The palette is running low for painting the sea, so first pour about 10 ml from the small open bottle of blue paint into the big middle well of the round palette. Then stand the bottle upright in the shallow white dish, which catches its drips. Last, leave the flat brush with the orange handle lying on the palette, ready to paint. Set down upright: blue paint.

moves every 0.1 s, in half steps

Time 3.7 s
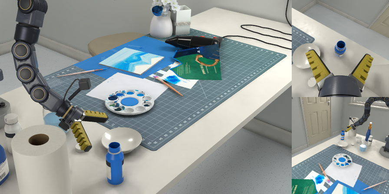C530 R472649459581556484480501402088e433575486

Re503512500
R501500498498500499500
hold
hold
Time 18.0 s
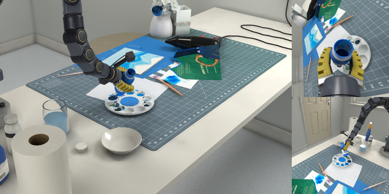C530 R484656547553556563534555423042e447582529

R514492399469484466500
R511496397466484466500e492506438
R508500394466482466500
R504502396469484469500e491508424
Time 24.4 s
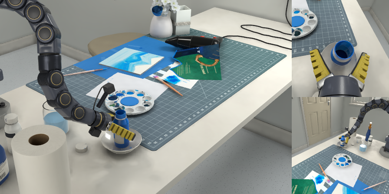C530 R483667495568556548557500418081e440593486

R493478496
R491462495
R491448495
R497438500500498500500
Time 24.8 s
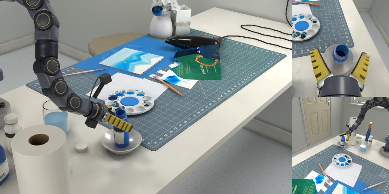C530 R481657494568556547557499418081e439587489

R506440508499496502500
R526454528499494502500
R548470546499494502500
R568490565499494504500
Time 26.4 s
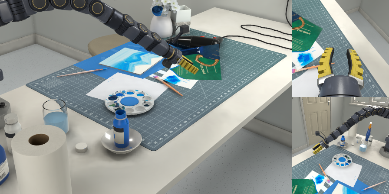C530 R537651566577559524529501404035e461592540

R508526577505558504496e499568585
R488532561503558503500e488578579
R471538546502560501500e481580581
R457544532499558502500e477568586
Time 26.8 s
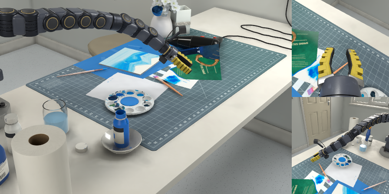C530 R534658581578561488481504402033e460607558

R448550524496554502500e476558587
R451552514494546500500e477550577
R453558510493538499500e479550568
R465550504496526499500e484542550
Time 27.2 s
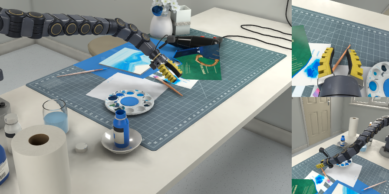C530 R524670584570560462452501412033e455618574

R479542503497516500500e489534535
R490532499e495524522
R497520500498502499500e497514510
R500510500
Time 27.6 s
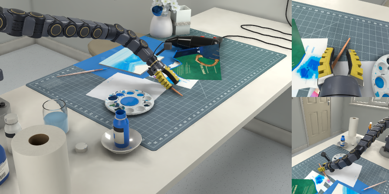C530 R522676584568560458448500415033e453624579

hold
hold
R500498500
R500500500500500500493
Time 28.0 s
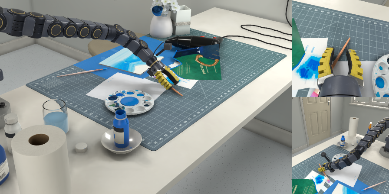C530 R522676584568560458448500415033e453624579

R500504500
R501508498e502496504
R501508498502498501500e503492505
R500508500e502494504
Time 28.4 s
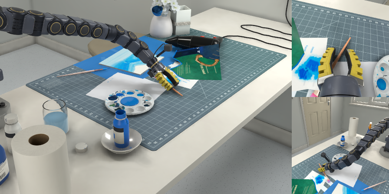C530 R523677584568560459448500415028e454623580

R498512499e499502504
R497512500e498506506
R498512499e498508506
R500510500e496508507
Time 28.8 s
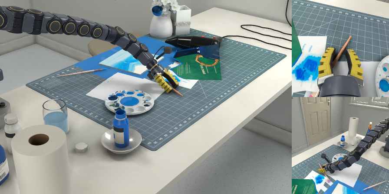C530 R522679584568560459448500415028e453624581

R500500500
R500500500500500500497
hold
hold
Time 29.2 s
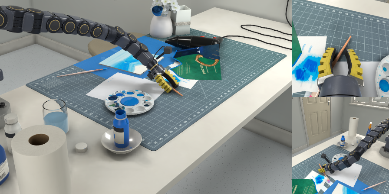C530 R523679583568560458448500415028e453624581

hold
hold
R500504500
R500506500502500501472
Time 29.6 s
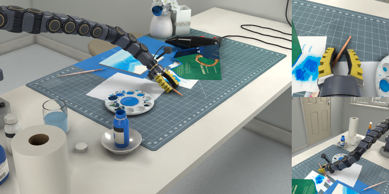C530 R523679584568560458448500415028e453624581

hold
hold
hold
R500508500500498500500
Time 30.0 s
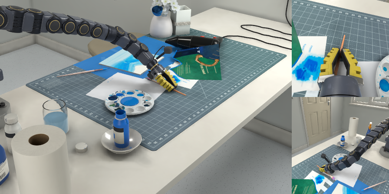C530 R523679584568560459448500415001e453624582

hold
hold
hold
R498500499
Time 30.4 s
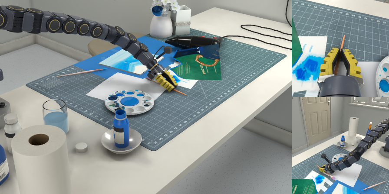C530 R523679584569560459448500414001e453624581

R498492499
R500476497
R495464493
R487458484500502500500
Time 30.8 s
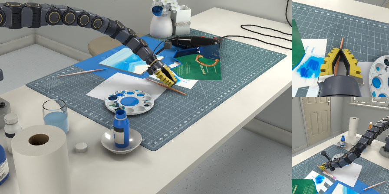C530 R522673583569560459449500414000e454617581

R478464473
R483476477
R495492488500502500500
R500502497
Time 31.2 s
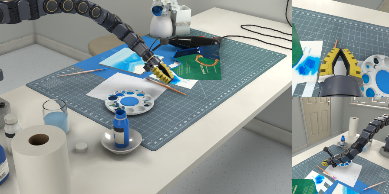C530 R519669579568560458448500415000e453607580

hold
R500500500500500500522
R503504505
R507510514
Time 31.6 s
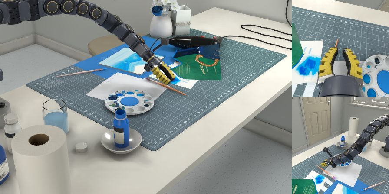C530 R519670580568560458448500415022e453608581

R508520522
R512526526
R507530519
R504520511
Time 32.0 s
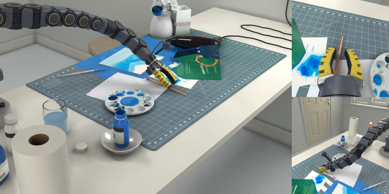C530 R521675584568560458447500415024e453618582

R500512506
hold
hold
R501500498500500500496
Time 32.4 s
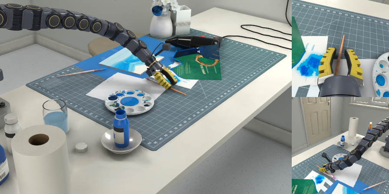C530 R521676585568560458448500415024e453620583

R501504498
R500508500
R500510500
R500510500
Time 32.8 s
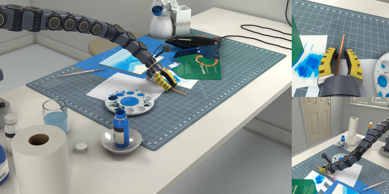C530 R521678584568560458447500415022e453622583

R500510500
R500510500
R500510500
R500500500500500500497
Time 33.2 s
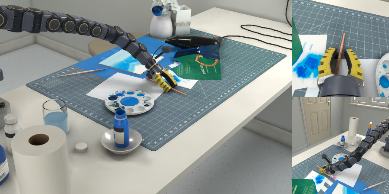C530 R521679585568560458447500415022e453624583

hold
hold
hold
hold
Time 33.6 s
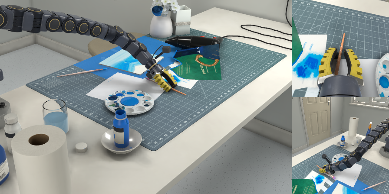C530 R521679585568560458448500415021e453623583

hold
R500504500
R500506500500500500479
hold
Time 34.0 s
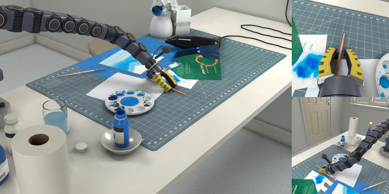C530 R521679584568560458447500415018e453624583

hold
hold
hold
hold
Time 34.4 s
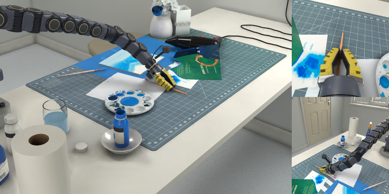C530 R521679585568560458448500415001e452624583

hold
hold
R498500499
R500490497
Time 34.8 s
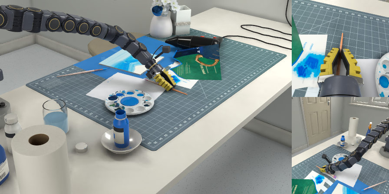C530 R521679585568560458448500415001e453623583

R500474497
R495464493
R487458484
R478464473500504500500
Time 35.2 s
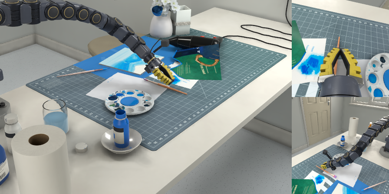C530 R519671582568560458448500415000e453613582

R484478479
hold
R498500499499500502500
hold
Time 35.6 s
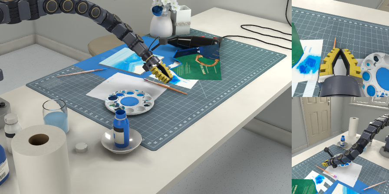C530 R518669580568560457446500416000e452607582

hold
R502504504498500496520
R505508510496498492500
R510514516492496488500
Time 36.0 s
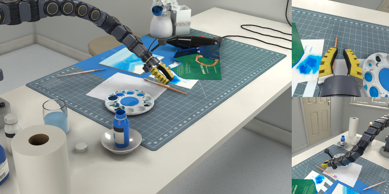C530 R518671582570556456447500415021e452610583

R514516520490496484500
R510522519492496485500
R507524514493498489500
R504520508495498493500
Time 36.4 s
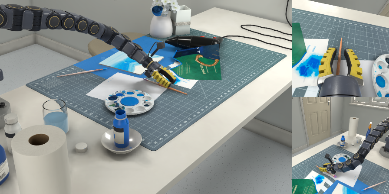C530 R520676585576547455449500414022e450623585

R500512503
R500506500
R500504500
hold
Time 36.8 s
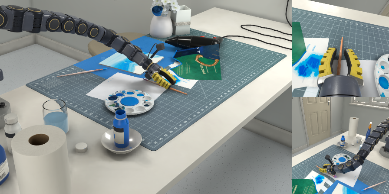C530 R521677585577546455449500414022e450625585

hold
hold
R501504498
R500510497
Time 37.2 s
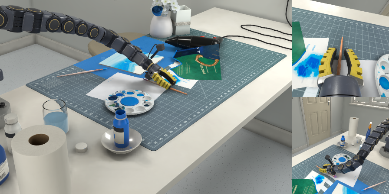C530 R521677585577546455449500414022e450626584

R500512497
R500510500
R500510500
R500510500e496510507
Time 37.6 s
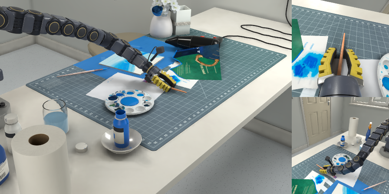C530 R521679585577546455450500414022e449629584

R500500500e500500500
hold
hold
hold
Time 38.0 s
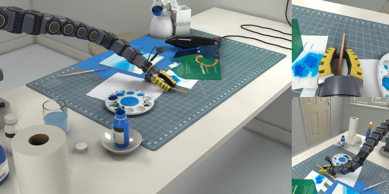C530 R520679585576546455450500414022e449628584

hold
hold
hold
R500506500
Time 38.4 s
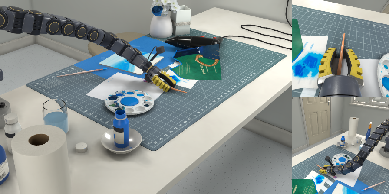C530 R520679585576546455449500414022e449628584

R500510500500502500478
hold
R500510500
hold
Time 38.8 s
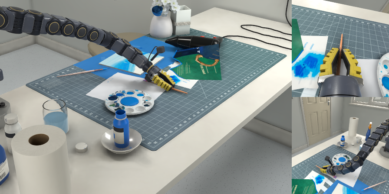C530 R521679585576547455449500414003e450628584

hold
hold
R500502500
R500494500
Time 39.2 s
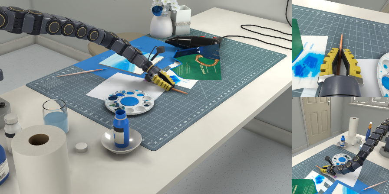C530 R520679585576547455449500414002e450628584

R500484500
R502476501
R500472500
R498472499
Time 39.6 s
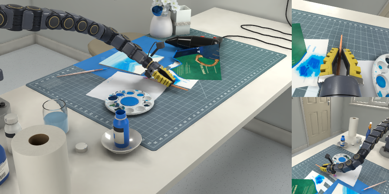C530 R520675585576546455449500414003e450623585

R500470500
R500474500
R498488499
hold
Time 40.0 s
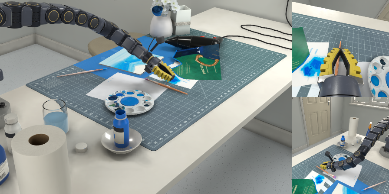C530 R520670585576546455449500414000e450617585

hold
hold
hold
R500506500502500504520
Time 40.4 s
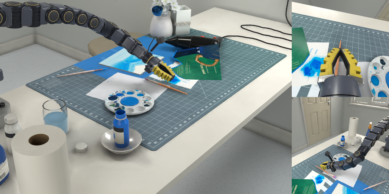C530 R520670585576547455449500414000e450617585

R503514500505500507500
R503522500507500511500
R503528497508500515500
R503524497508500512500
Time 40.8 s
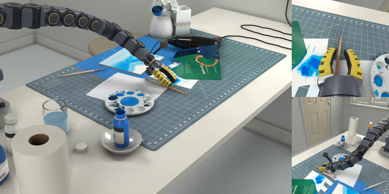C530 R521675584571556457448500414022e452619584

R502516501506500508500
R502508501503500505500
R502502501
hold
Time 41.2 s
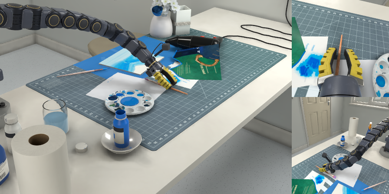C530 R521676585569559458448500414022e453620583

hold
hold
R502504501
R502508501
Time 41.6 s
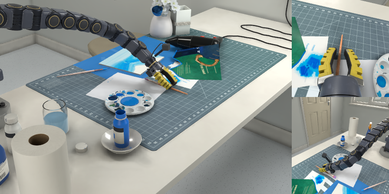C530 R521677585569559458448500414022e452621583

R502510501
R502512501
R500512500
R500510500
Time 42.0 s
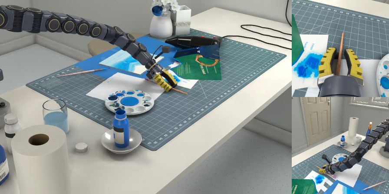C530 R522679585569559458448500414022e452624583

R500510500
R500500500500500500497
hold
hold
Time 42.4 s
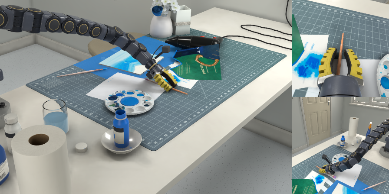C530 R522679585570558458448500414021e452624583

hold
hold
hold
R500502500
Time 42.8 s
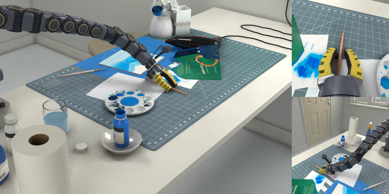C530 R522679585570558458448500414021e452624583

R500506500502500501490
R498506499502500501490
R498506499500500500490
R502506501500498500486
